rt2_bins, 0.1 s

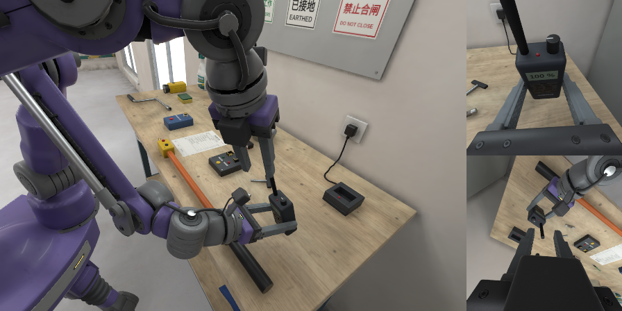R 517 114 308, 22 29 -93, -95 29 -14, 32. L 593 185 121, 77 58 -26, 61 -79 5, 54. Camera 523 -183 536, -13 81 -58, 98 20 5

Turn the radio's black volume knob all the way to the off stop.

0 135 136 116 121 122 132 152 127 128 129 129 126 128 116
